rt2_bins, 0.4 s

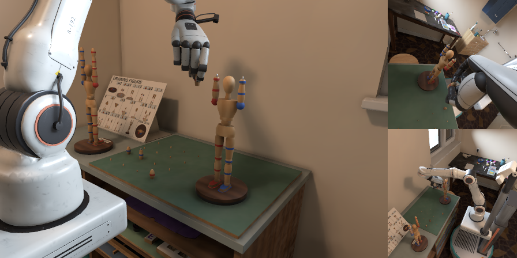R 546 -17 330, 0 -2 -100, -66 -75 2, 1, tips 25 50 154, 26 81 156, 9 64 89, -15 61 80, -31 59 72. Base. Camera -158 -517 435, 78 56 -29, 59 -81 4

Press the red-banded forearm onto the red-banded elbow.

0 108 78 175 127 129 127 255 128 128 128 128 128 128 128 128 128 128 128 128 128 128 128 128 128 128
